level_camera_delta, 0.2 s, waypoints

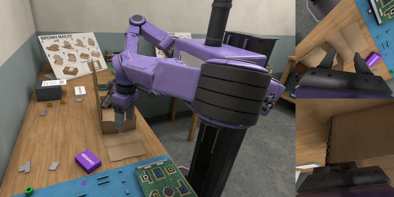R -184 431 763, -54 82 -19, 34 1 -94, 14. L -59 363 523, -3 100 3, -41 2 -91, 60. Base. Camera 455, 3 45 89, 100 -6 0

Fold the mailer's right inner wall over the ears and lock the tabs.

R498503501500501502497 L509524472505451497520 B500500500
